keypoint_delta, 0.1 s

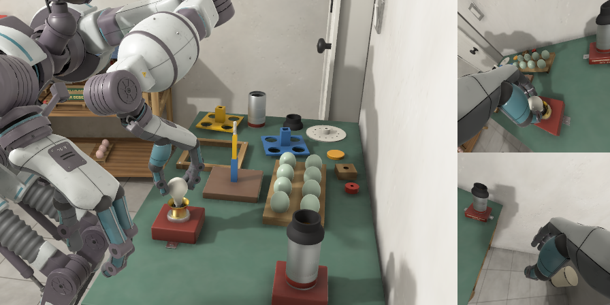R -183 426 554, 0 100 0, 86 0 -50, 56, tips 21 20 153, 30 96 155, 6 96 155. L -107 539 928, 1 100 0, -85 0 -53, 36, tips 21 -27 153, 30 -85 155, 6 -83 154. Camera 660, 0 45 89, 100 -1 0

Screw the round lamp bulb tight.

R500500500504500498497500502t500500500m500500500 L501501500505500523492500477t501482496i500515496m501507498
